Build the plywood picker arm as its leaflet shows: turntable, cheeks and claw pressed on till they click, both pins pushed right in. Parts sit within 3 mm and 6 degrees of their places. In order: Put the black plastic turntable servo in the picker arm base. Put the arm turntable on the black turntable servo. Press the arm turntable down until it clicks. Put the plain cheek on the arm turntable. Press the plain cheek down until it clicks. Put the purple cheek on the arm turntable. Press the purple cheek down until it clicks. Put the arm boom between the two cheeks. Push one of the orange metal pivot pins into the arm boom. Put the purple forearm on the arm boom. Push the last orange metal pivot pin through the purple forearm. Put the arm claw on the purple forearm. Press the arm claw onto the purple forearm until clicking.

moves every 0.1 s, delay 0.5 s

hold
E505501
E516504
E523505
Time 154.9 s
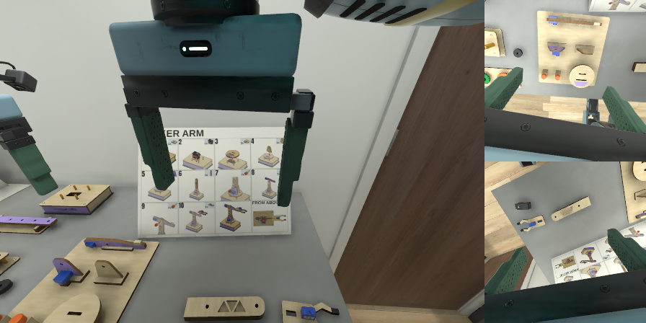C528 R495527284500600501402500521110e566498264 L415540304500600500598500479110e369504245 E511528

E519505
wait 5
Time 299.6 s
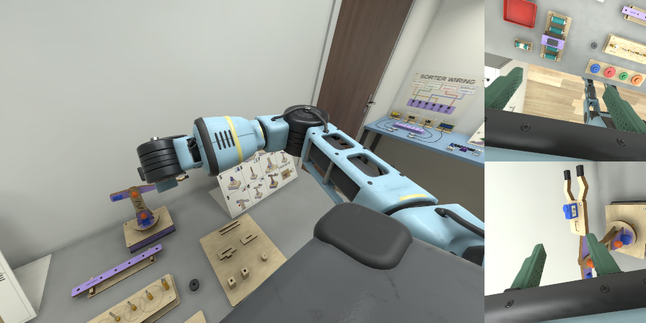C535 R438582351450547572526588461056e536544342 L371543234500600501581500559110e393497160 E463535

R494511506509500506500e492513495
R494502509
hold
hold
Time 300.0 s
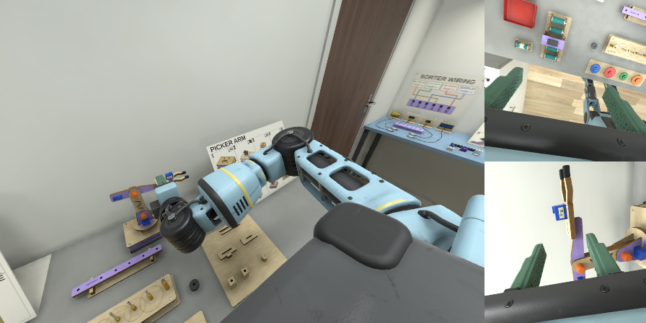C535 R441596346444505582503600496056e532561340 L372543234500600500581500559110e393497160 E463535

hold
R499499501
R497500504
R495500508500499500500
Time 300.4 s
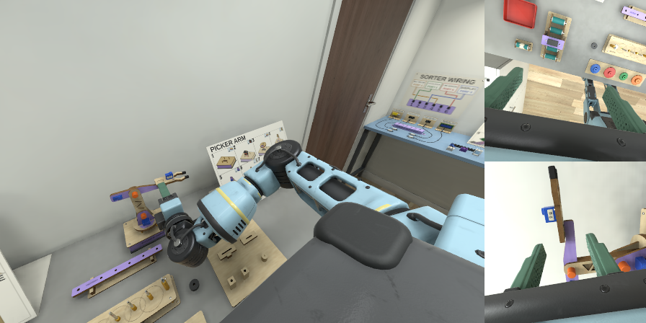C535 R439597348444499583499600501056e530565339 L371543234500600500581500559110e393497160 E463535

R491499513
R488497518499499501500
R487498518
R488500516500499500500e495496500
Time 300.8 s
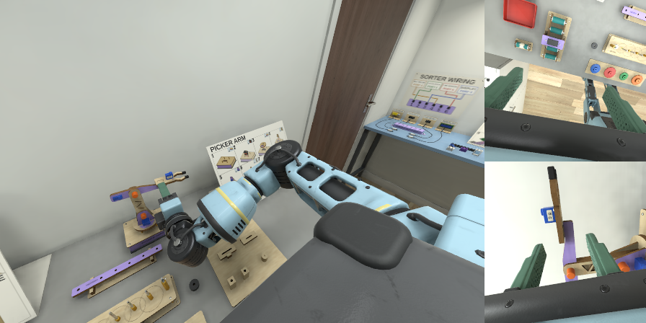C535 R438597349443499582499600501056e529565339 L371543234500600500581500559110e393497160 E463535

R490500512e495496499
R494500508e497498499
R498499504
hold
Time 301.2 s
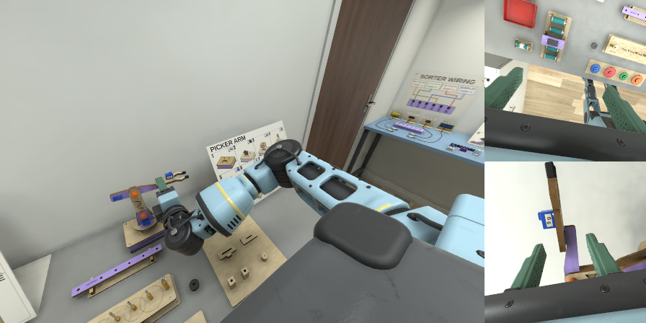C535 R433596357442499582499600500056e529564339 L371543234500600500581500559110e393497160 E463535

R500500500
R500500500500500500460
R500500500500500500460
R500500500500500500460
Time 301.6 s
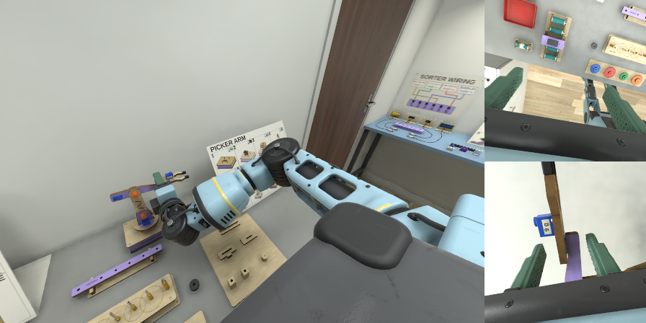C535 R431596360442499581499600500056e528563338 L371543234500600500581500559110e393497160 E463535

R500500500500500500463
hold
hold
hold
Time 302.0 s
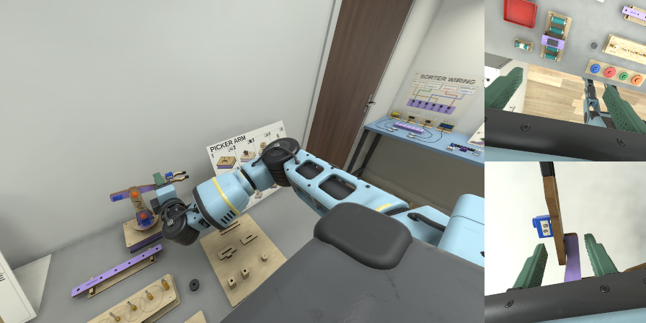C535 R431596360442499581499600500030e528563338 L372543234500600500581500559110e393497160 E463535

hold
hold
hold
R500501500500500499526
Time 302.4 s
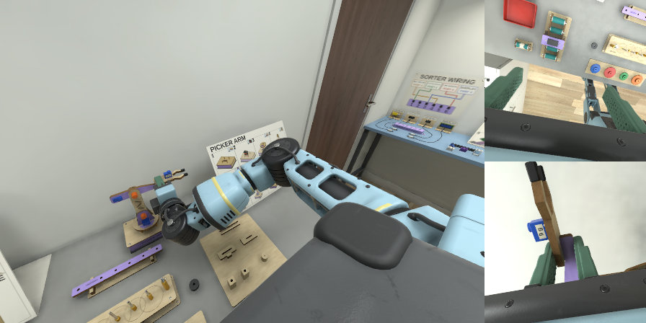C535 R430596360442499581498600500024e528563338 L371543234500600500581500559110e393497160 E463535

hold
hold
hold
R500499500
hold
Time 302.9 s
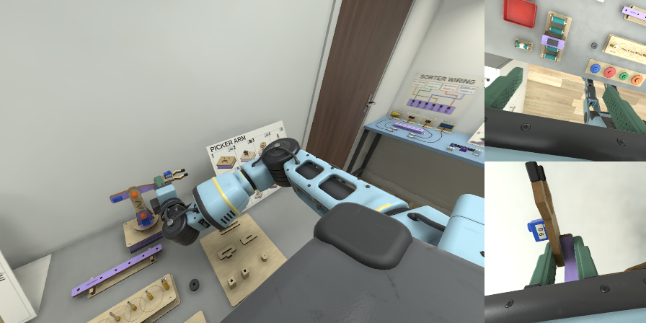C535 R430596360442499581498600500024e528563338 L371543234500600500581500559110e393497160 E463535

R502500498
R505500493
R510500486
R515499479
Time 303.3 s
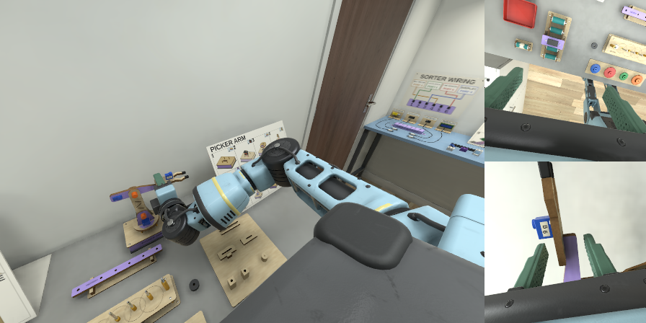C535 R431596360442500581499600500050e528563338 L372543234500600500581500559110e393497160 E463535

R518500476e505501502
R518500476e503501501
R514500481
R509500488
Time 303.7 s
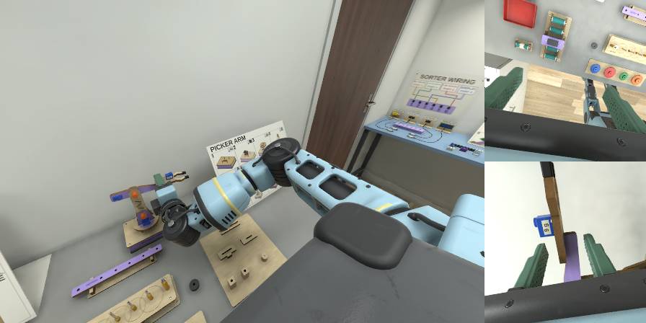C535 R433596356442500581499600500050e529563339 L372543234500600500581500559110e393497160 E463535

R505500493
hold
R500500500
hold
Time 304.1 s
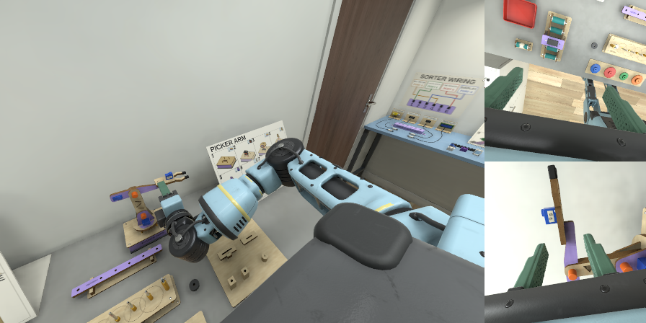C535 R440596346442500581499600500050e531564339 L372543234500600500581500559110e393497160 E463535

hold
hold
hold
hold
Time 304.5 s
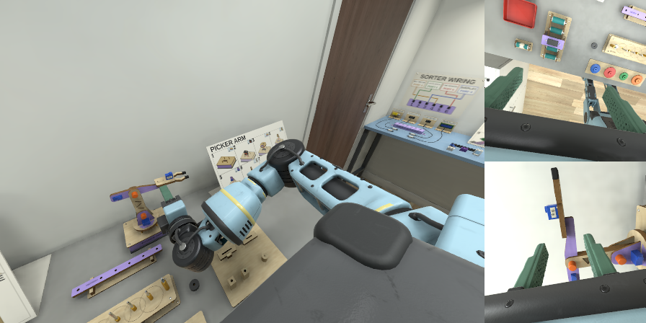C535 R442596345442499581499600500050e532564339 L372543234500600500581500559110e393497160 E463535

hold
hold
hold
hold
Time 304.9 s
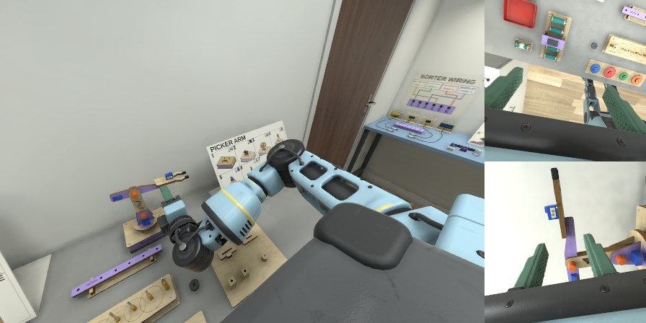C535 R442596345442499581499600500050e532564339 L372543234500600500581500559110e393497160 E463535

hold
hold
hold
hold
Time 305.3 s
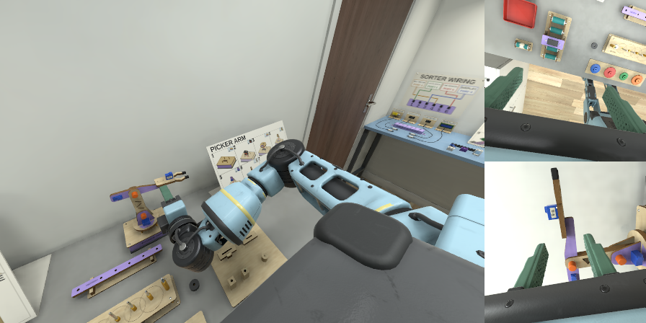C535 R442596345442499581499600500050e532564339 L372543234500600500581500559110e393497160 E463535

done
